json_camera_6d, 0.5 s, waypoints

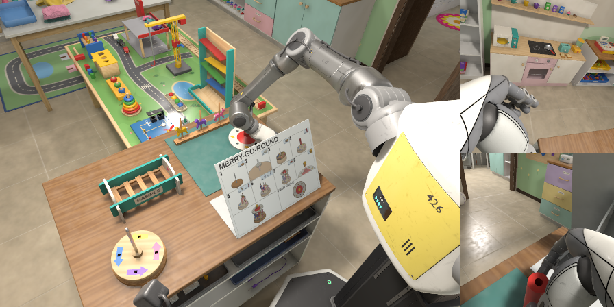R 173 -46 1312, 18 35 92, 87 37 -32, 22, tips 15 24 122, 17 77 123, 7 47 76, -11 43 68. L -149 224 400, -26 -6 96, 78 -60 17, 104, tips 9 10 133, 25 -112 135, 7 -113 135, -11 -113 131. Base. Camera 1009, 3 -68 -73
{"right": {"position": [0.173, -0.046, 1.312], "rotation": [0.453, -0.860, 0.236, 0.872, 0.373, -0.316], "gripper": 0.022, "thumb": [0.015, 0.024, 0.122], "index": [0.017, 0.077, 0.123], "middle": [0.007, 0.047, 0.076], "ring": [-0.011, 0.043, 0.068]}, "left": {"position": [-0.149, 0.224, 0.400], "rotation": [-0.562, -0.801, -0.205, 0.785, -0.595, 0.174], "gripper": 0.104, "thumb": [0.009, 0.010, 0.133], "index": [0.025, -0.112, 0.135], "middle": [0.007, -0.113, 0.135], "ring": [-0.011, -0.113, 0.131]}, "base": [0.000, 0.000, 0.000]}

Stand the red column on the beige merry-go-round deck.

{"right": {"position": [0.173, -0.048, 1.314], "rotation": [0.453, -0.860, 0.236, 0.872, 0.373, -0.316], "gripper": 0.021, "thumb": [0.015, 0.024, 0.122], "index": [0.017, 0.077, 0.123], "middle": [0.007, 0.047, 0.080], "ring": [-0.011, 0.044, 0.071]}, "left": {"position": [-0.149, 0.224, 0.400], "rotation": [-0.561, -0.802, -0.206, 0.785, -0.594, 0.174], "gripper": 0.104, "thumb": [0.009, 0.010, 0.133], "index": [0.025, -0.112, 0.135], "middle": [0.006, -0.113, 0.135], "ring": [-0.011, -0.113, 0.131]}, "base": [0.000, 0.000, 0.000]}
